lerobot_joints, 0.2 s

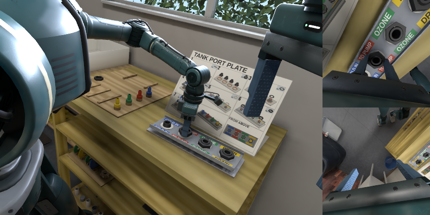R joints -17 132 35 106 -49 89 -144, 383 -290 1226, 0 0 -100, 0 100 0, 110. L joints 82 39 -98 93 82 -77 -152, 484 181 910, 0 1 -100, -47 -88 -1, 43. Torso joints 451. Base. Camera 198 -449 1341, 24 85 -46, 97 -20 13
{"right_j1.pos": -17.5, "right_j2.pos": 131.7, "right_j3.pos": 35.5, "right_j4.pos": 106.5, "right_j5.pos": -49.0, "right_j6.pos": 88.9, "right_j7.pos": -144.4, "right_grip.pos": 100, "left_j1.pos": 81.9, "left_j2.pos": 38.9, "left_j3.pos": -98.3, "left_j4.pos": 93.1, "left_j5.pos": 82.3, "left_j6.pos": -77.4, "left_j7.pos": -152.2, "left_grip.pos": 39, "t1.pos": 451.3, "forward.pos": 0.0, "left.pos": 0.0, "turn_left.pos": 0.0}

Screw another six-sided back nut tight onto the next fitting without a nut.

{"right_j1.pos": -17.5, "right_j2.pos": 131.6, "right_j3.pos": 35.5, "right_j4.pos": 106.5, "right_j5.pos": -49.1, "right_j6.pos": 88.9, "right_j7.pos": -144.4, "right_grip.pos": 100, "left_j1.pos": 81.9, "left_j2.pos": 39.2, "left_j3.pos": -98.3, "left_j4.pos": 93.5, "left_j5.pos": 82.1, "left_j6.pos": -76.7, "left_j7.pos": -154.7, "left_grip.pos": 32, "t1.pos": 451.4, "forward.pos": -0.1, "left.pos": 0.0, "turn_left.pos": 0.0}
